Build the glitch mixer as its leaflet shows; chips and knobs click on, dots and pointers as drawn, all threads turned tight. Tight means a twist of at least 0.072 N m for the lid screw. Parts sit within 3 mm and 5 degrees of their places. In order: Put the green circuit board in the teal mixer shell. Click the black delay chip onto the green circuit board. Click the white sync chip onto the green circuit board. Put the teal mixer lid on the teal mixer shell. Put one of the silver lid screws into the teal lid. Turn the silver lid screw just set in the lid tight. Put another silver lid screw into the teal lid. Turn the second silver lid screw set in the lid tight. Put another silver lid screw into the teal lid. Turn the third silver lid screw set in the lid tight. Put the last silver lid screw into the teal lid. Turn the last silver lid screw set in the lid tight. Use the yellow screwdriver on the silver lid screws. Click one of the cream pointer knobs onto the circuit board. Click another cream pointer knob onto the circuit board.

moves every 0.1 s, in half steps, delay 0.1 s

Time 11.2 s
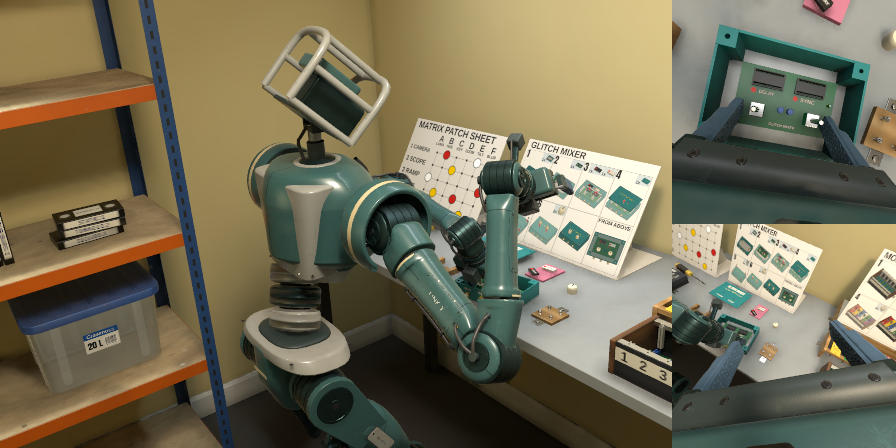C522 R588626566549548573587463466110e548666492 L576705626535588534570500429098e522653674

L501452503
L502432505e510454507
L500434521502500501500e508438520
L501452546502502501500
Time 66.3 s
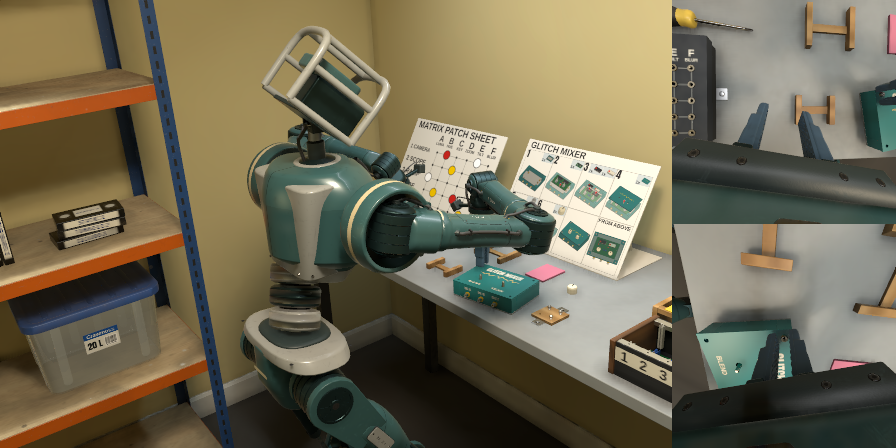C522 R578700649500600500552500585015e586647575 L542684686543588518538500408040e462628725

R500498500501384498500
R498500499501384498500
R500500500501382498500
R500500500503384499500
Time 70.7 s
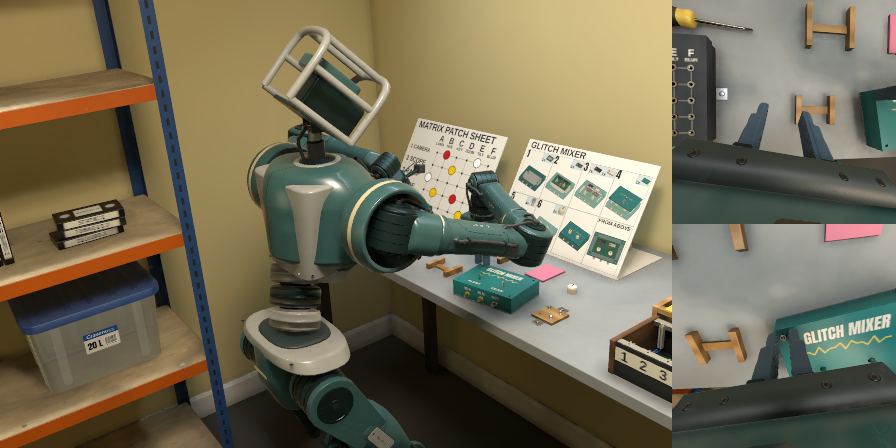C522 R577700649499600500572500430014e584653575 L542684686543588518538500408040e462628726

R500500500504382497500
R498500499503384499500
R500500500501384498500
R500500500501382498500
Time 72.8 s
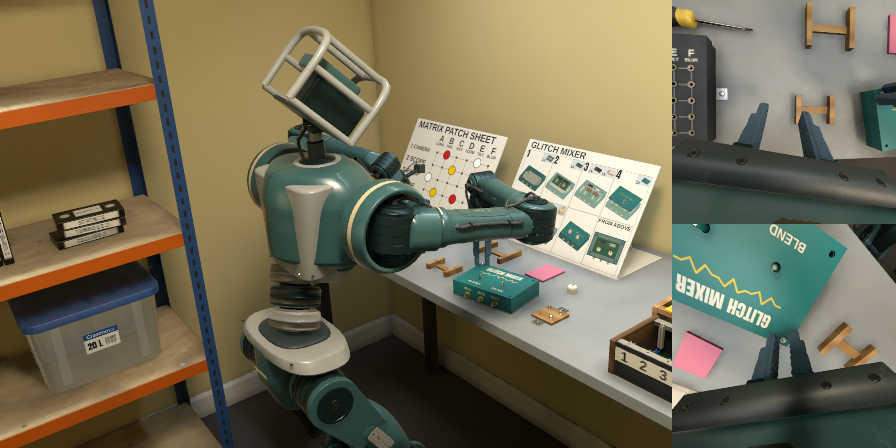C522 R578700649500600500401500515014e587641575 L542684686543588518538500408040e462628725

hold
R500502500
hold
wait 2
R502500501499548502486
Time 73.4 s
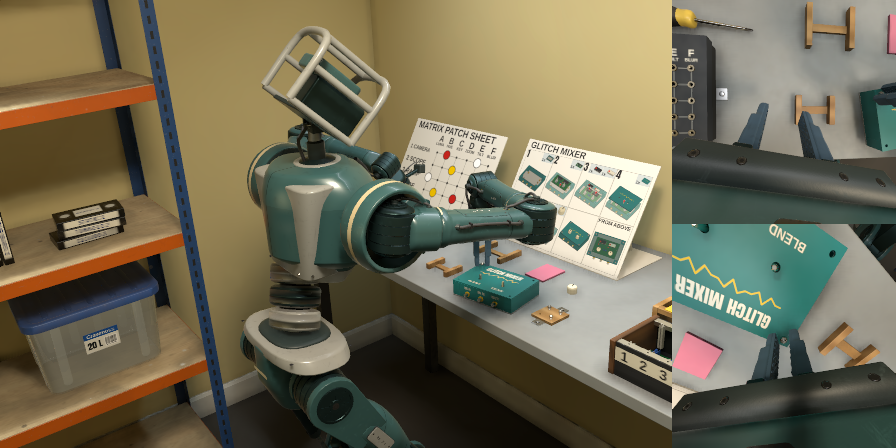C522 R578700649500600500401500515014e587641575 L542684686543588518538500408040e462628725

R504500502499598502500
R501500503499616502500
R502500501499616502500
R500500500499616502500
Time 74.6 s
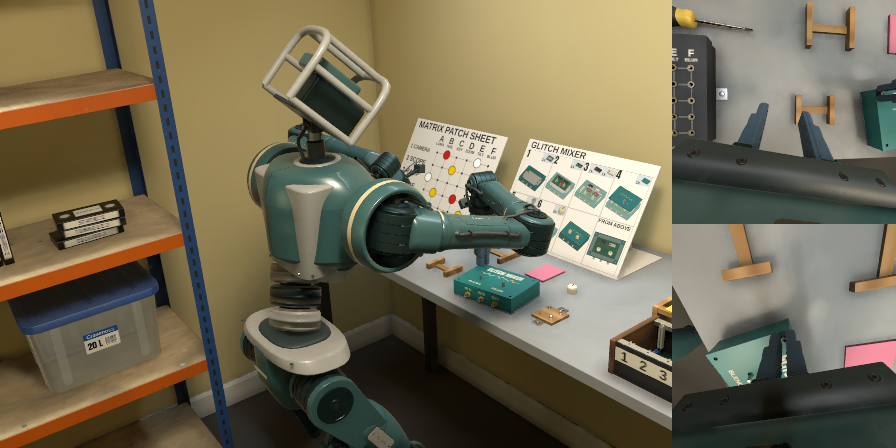C522 R578700649501600499587500549008e586648575 L542684686543588518538500408040e462628726

R498500499499616502500
R500500500499616502500
R500500500498616504500
R500500500498618504500
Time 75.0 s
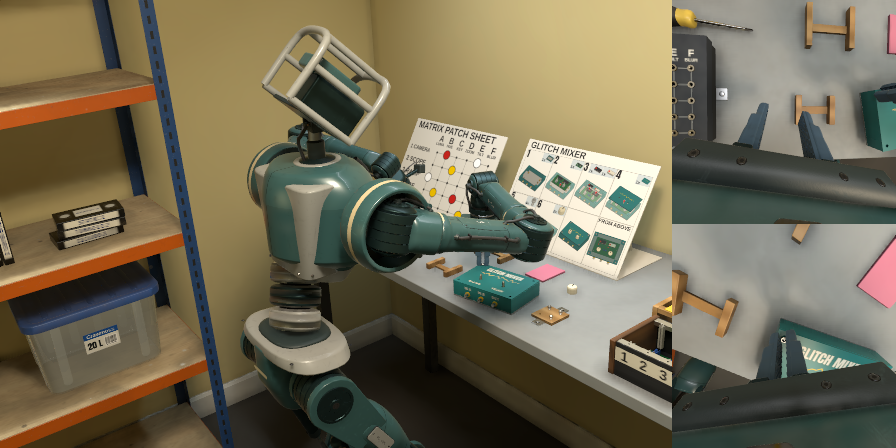C522 R578700649500600500593500462008e585651575 L542684686543588518538500408040e462628725

R500500500498616504500
R499500502499616502500
R499498502499616502500
R500498500498616504500
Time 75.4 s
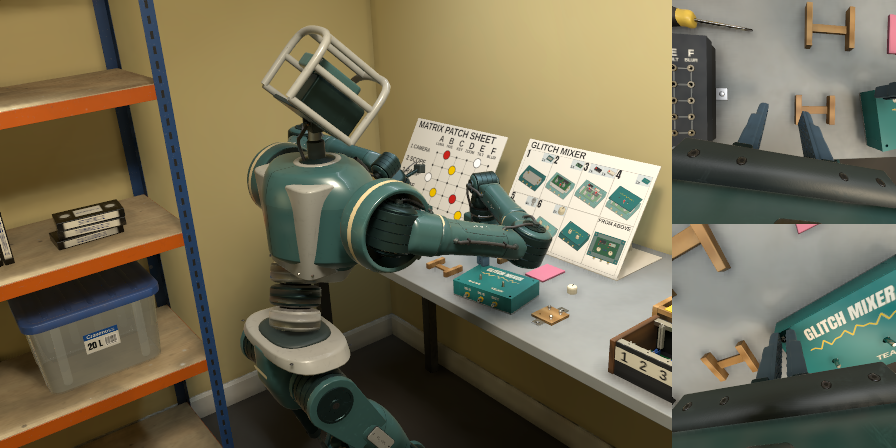C522 R578700649500600500529500404008e584654575 L542684686543588518538500408040e462628725

R500498500498616504500e489526503
R500498500499618502500
R499498502499616502500
R499498502498616504500
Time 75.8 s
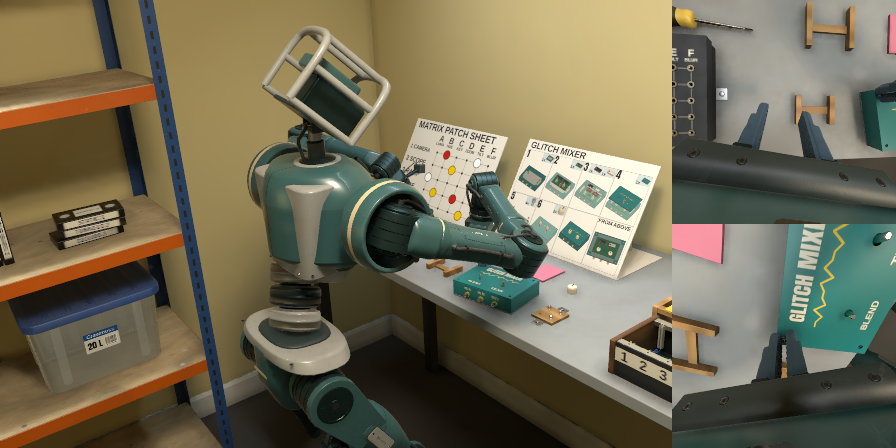C522 R578700649500600501443501418008e582659575 L542684686543588518538500408040e462628726

R500498500498600504510
R500498500500518500507
R500498500501432498500
R500500500501394498500
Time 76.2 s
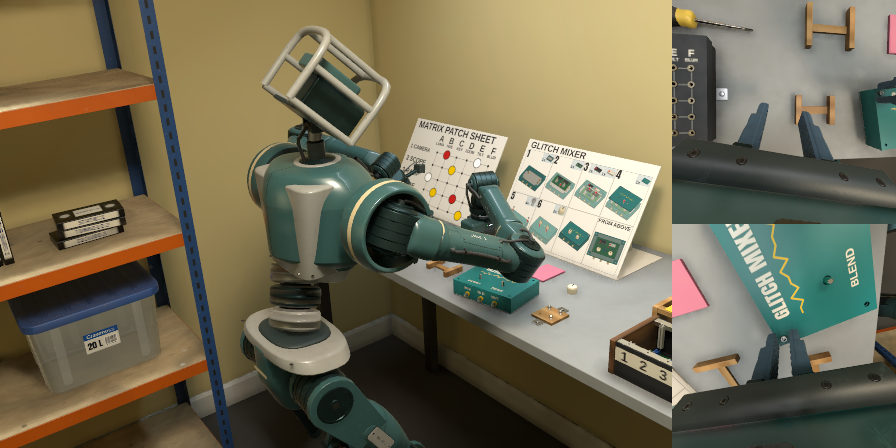C522 R578700649500600501417501444015e580662576 L542684686543588518538500408040e462628726

R500502500501386498500
R500502500501386498500
R499500497501386498500
R498500499501386498500
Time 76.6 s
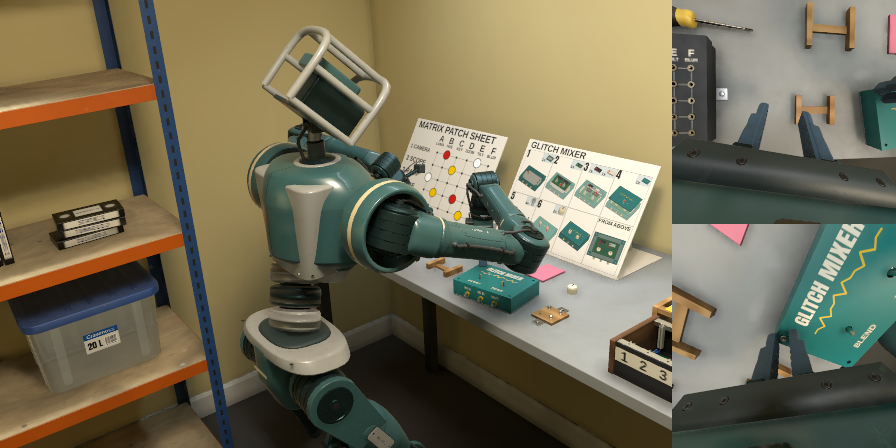C522 R578700649499600500489500401015e583657576 L542684686543588518538500408040e462628725

R500500500502386496500
R500500500504386497500
R500500500503388499500
R500500500501386498500
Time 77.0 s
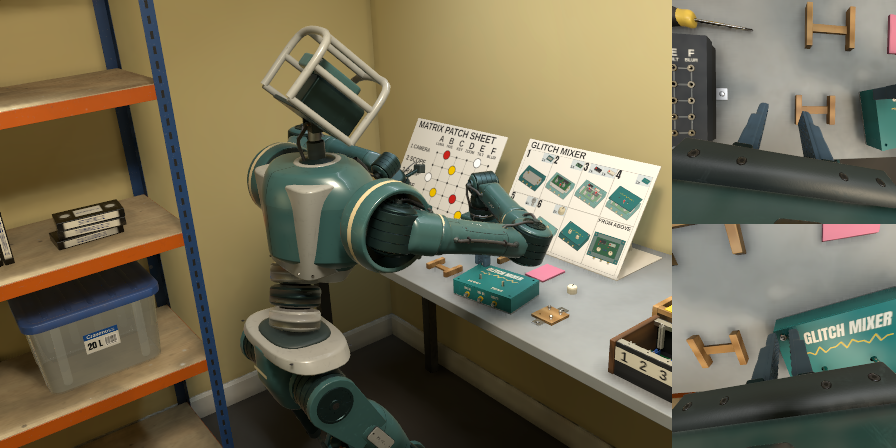C522 R578700649500600500569500428015e584653575 L542684686543588518538500408040e462628725

R500500500501386498500
R500500500501386498500
R500500500503386499500
R500500500503386499500
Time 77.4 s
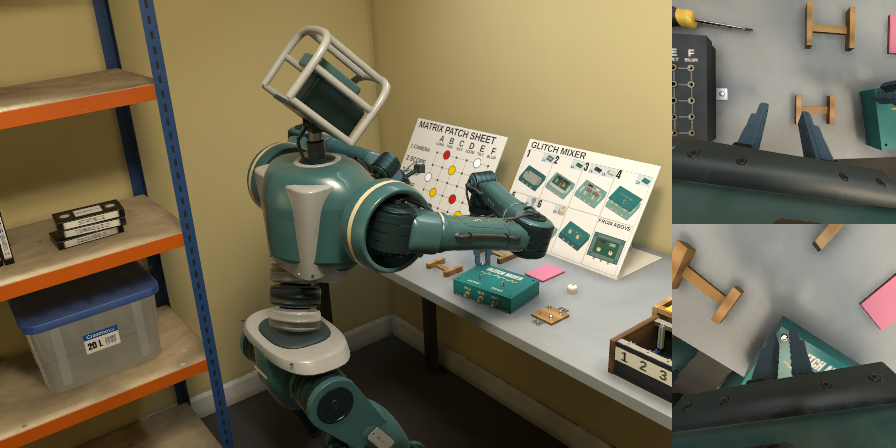C522 R578700649500600499600500507015e585649576 L542684686543588518538500408040e462628726

R500500500504386497500
R500500500502386496500
R500500500501388498500
R500498500501386498500
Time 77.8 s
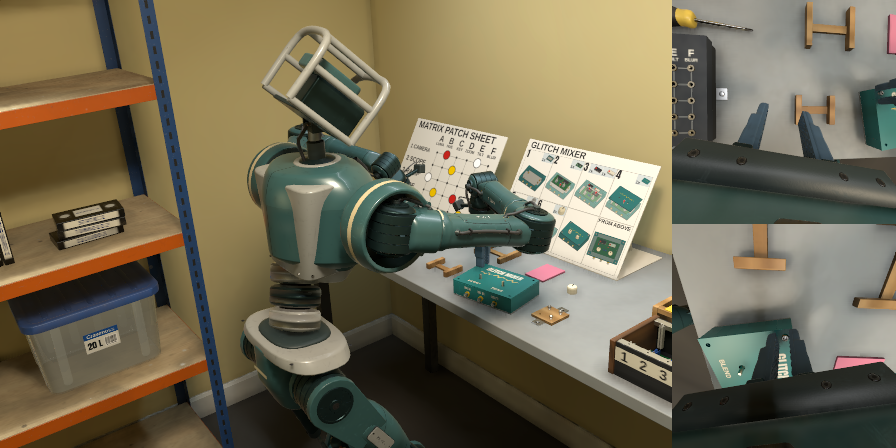C522 R578700649501600500559500581015e586646575 L542684686543588518538500408040e462628726

R500500500501386498500
R498500499501386498500
R500500500503386499500
R500500500503386499500
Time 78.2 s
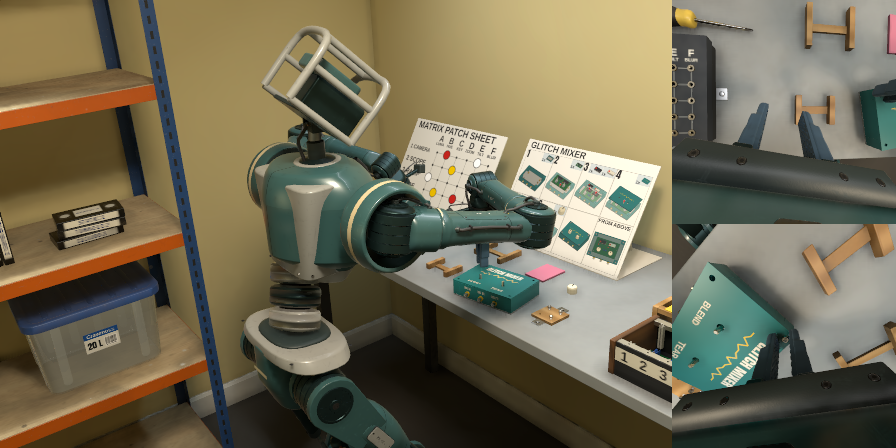C522 R578700649501600500477500597015e587644575 L542684686543588518538500408040e462628726

R500500500501394498500
R500500500501436498500
R500502500500486500485
R500502500499544502500e497514501
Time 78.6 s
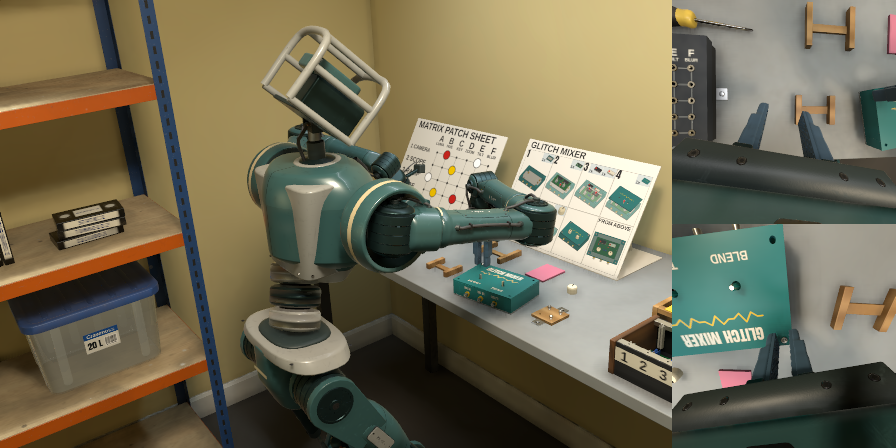C522 R578700649500600501425500566015e587642575 L542684686543588518538500408040e462628725

R500500500499592502500
R500500500497612501500
R500500500497614501500
R500500500499614502500
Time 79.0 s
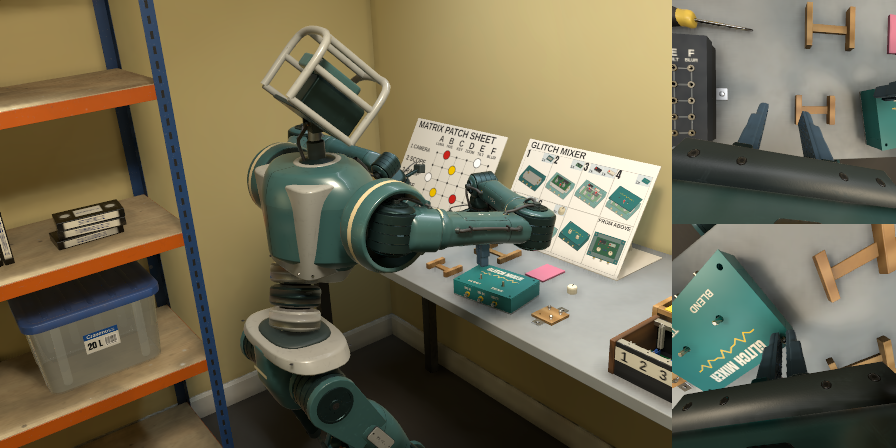C522 R578700649501600500483500599007e586645575 L542684686543588518538500408040e462628726

R501500498499614502500
R501500498498614504500
R500500500498614504500
R500500500497614501500
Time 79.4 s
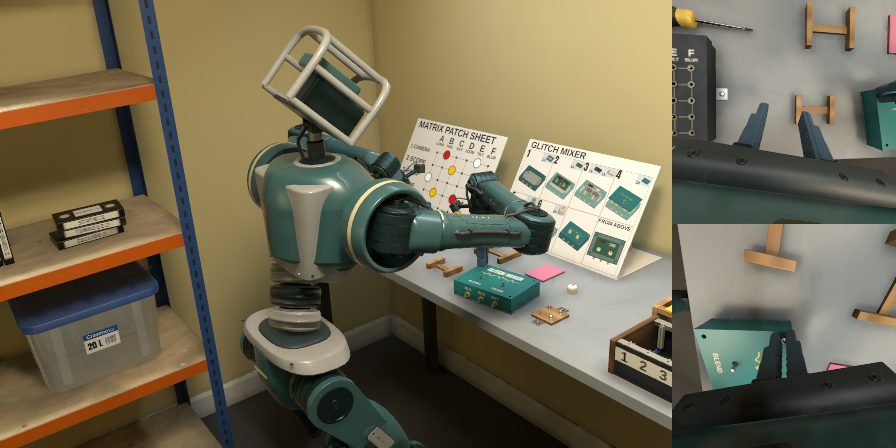C522 R578700649500600500565500576007e586647575 L542684686543588518538500408040e462628725

R499500497497614501500
R498500499499614502500
R500500500498614504500
R500498500498614504500
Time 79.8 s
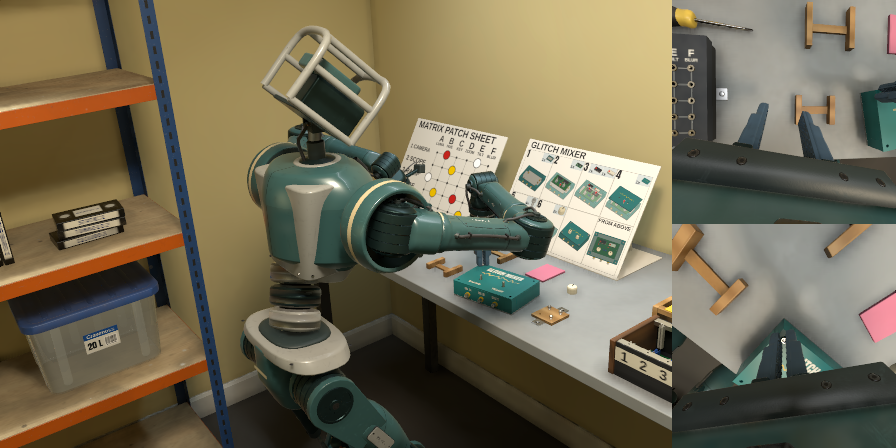C522 R578700649500600500600500500007e585650575 L542684686543588518538500408040e462628726

R500498500499614502500
R500498500499614502500
R499498502498612504500
R499498502498612504500
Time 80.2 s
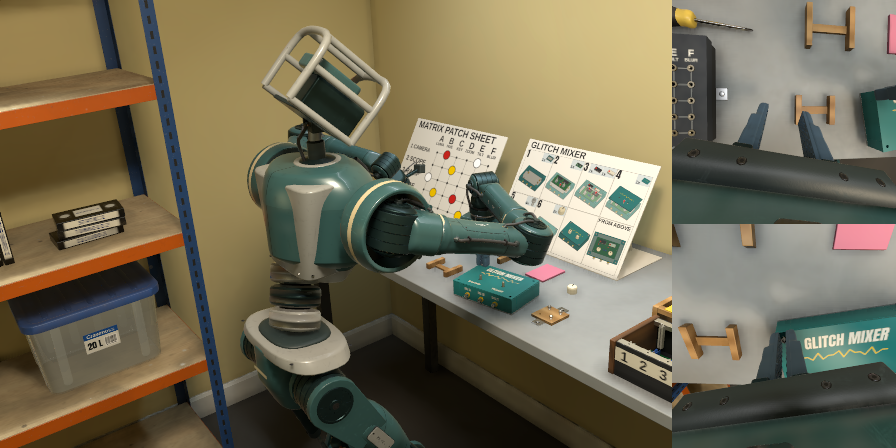C522 R578700649500600500564500423007e584653575 L542684686543588518538500408040e462628726

R499498502499614502500
R500498500499614502500
R500498500499614502500e490524502
R500498500498614504500
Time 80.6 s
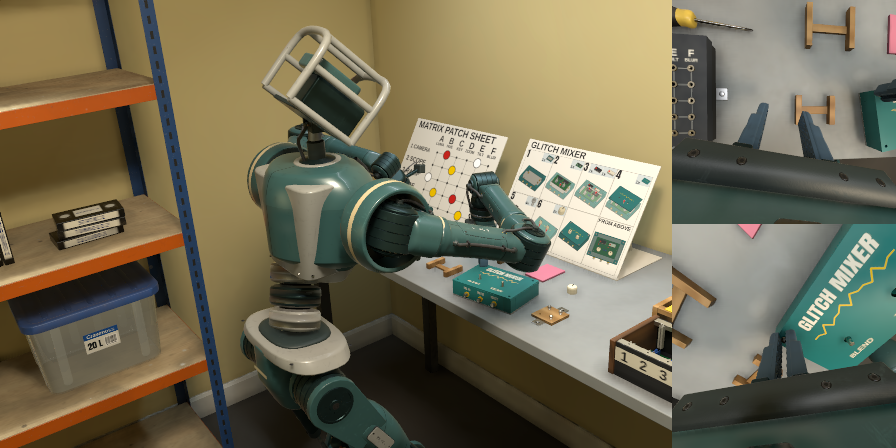C522 R578700649500600500483500401008e583656575 L542684686543588518538500408040e462628725

R500498500498616504500
R500498500499616502500
R500498500499606502500
R500498500499566502500
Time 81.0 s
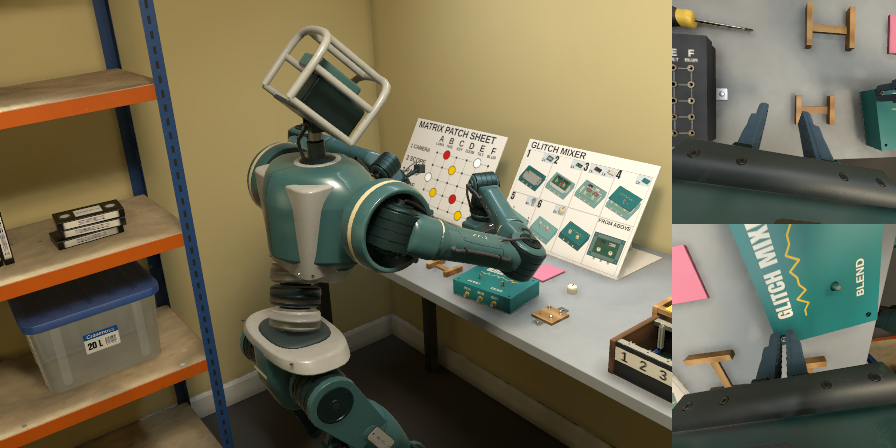C522 R578700649500600501414500449007e581661576 L542684686543588518538500408040e462628726

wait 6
R500496500
hold
hold
hold
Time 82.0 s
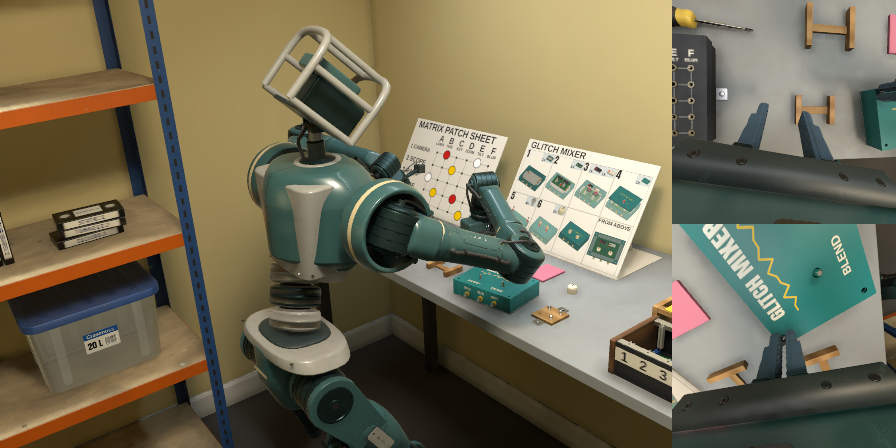C522 R578700649500600501406500467007e580663576 L542684686543588518538500408040e462628726

R499498502500502500512
hold
hold
hold
R502496496500478500500
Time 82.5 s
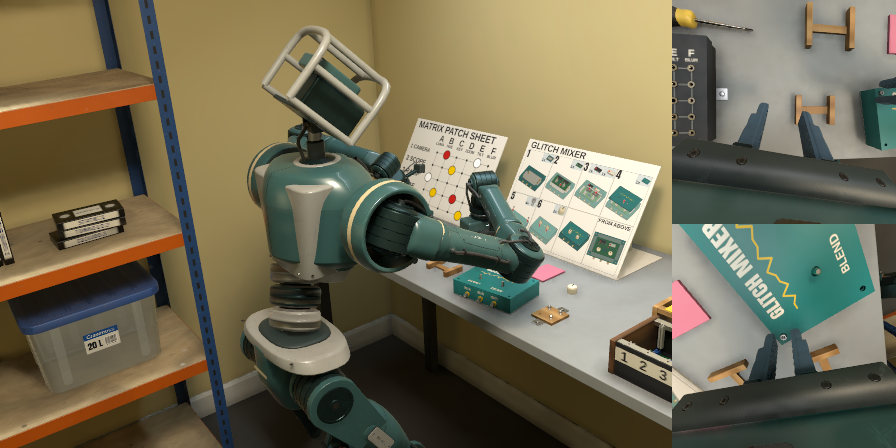C522 R578700649500600501405500467019e580663576 L542684686543588518538500408040e462628725

R506484489500438500500
R516478474501412498500
R530478452501406498500e533456450
R541486431501406498500e533460429
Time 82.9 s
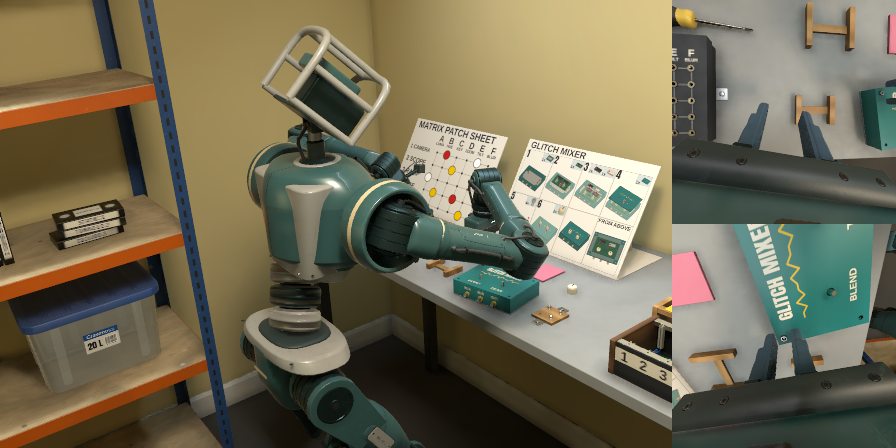C522 R579697647500600501426500433019e582659574 L542684686543588518538500408040e462628725

R550494418501406498500e524474416
R552500414501406498500
R555500414502404496500
R555500414499404497500
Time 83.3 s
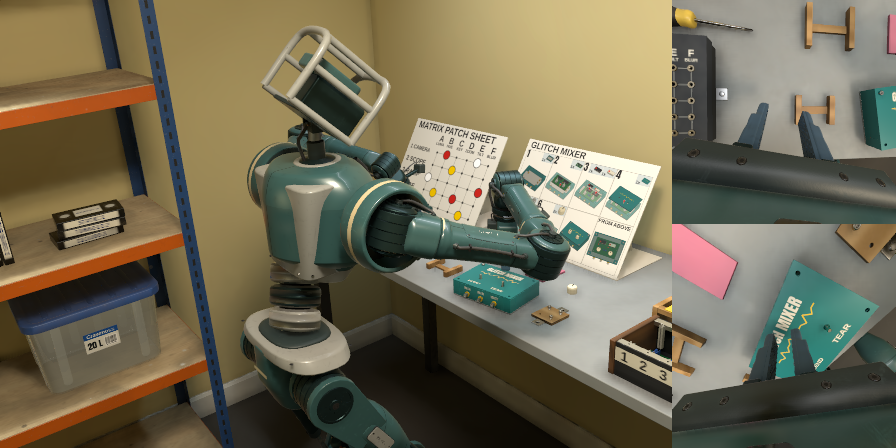C522 R589695629499600500489500401019e588652556 L542684686543588518538500408040e462628725

R556502412499404497500
R550512418501406498500
R546526427501406498500
R536532444501404498500
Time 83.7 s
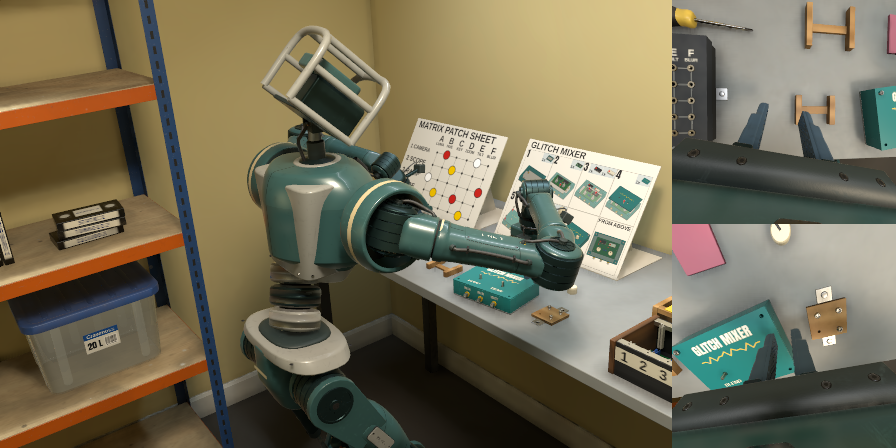C522 R601696610500600500557500418019e588648537 L542684686543588518538500408040e462628726

R523530465499404497500
R510520481499426497500
R504508493500466500500
R501500498500492500500
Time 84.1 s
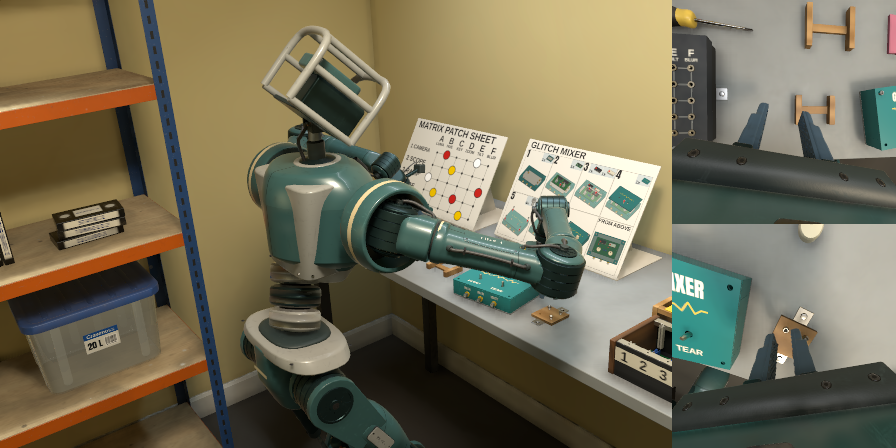C522 R606702601500600499596500471019e586648530 L542684686543588518538500408040e462628725

hold
hold
R501508503
R501516503
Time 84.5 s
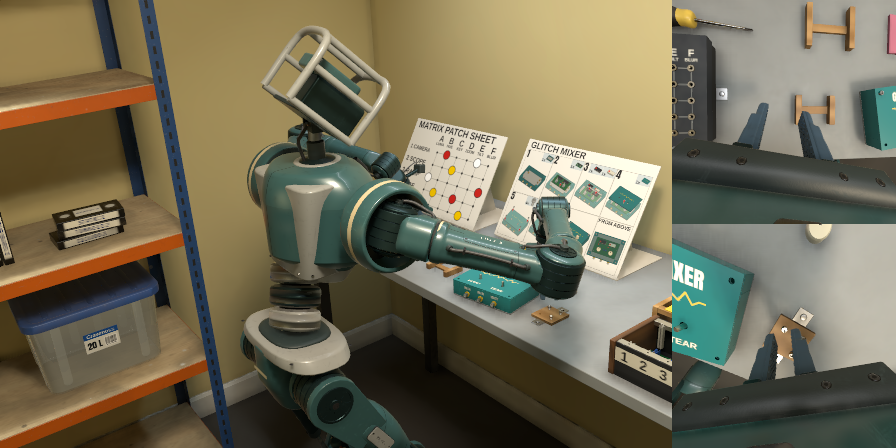C522 R606702601500600499597500475019e586648530 L542684686543588518538500408040e462628725

R502522501
R502524501
R500520500
R499512502503500499500
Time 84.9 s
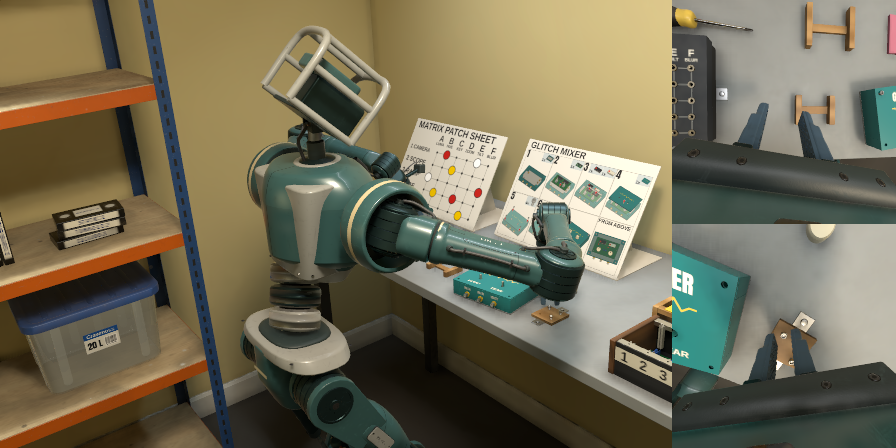C522 R607706601500600499597500475019e586650530 L542684686543588518538500408040e462628726

R500506500
R500502500500500500500
R500500500
R500500500500500500481
